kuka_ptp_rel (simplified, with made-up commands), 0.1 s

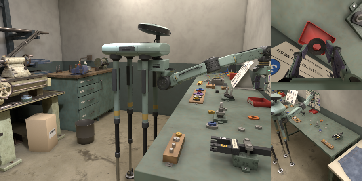R joints 17 114 -96 44 111 -104 -12, 872 69 984, -1 0 -100, -64 77 0, 55. Torso joints 572. Base. Camera 560 -1507 1241, -36 91 -20, 93 36 0

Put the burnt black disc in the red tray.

PTP_REL {A1 0.32, A2 -0.46, A3 -0.33, A4 0.89, A5 0.53, A6 1.06, A7 4.04}
GRIP(45.7)
